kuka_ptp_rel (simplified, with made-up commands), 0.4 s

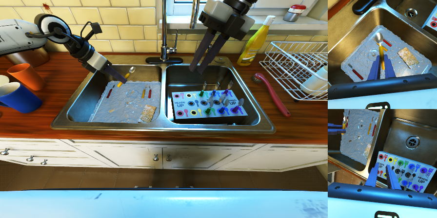R joints 125 33 -113 83 -47 79 -146, 498 -117 273, -1 32 -95, 16 -93 -32, 26. L joints 107 52 -106 94 -75 58 -4, 574 198 166, 32 -37 -87, -69 -72 5, 12. Torso joints 301. Base. Head 0 52. Camera 145 0 489, 62 0 -79, 0 -100 0

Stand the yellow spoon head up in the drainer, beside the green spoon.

R: PTP_REL {A1 -4.83, A2 2.24, A3 7.11, A4 -1.37, A5 6.00, A6 -2.26, A7 -8.39}
L: PTP_REL {A1 -2.78, A2 3.36, A3 7.18, A4 9.63, A5 6.83, A6 -4.33, A7 -12.46}
L: GRIP(0.3)
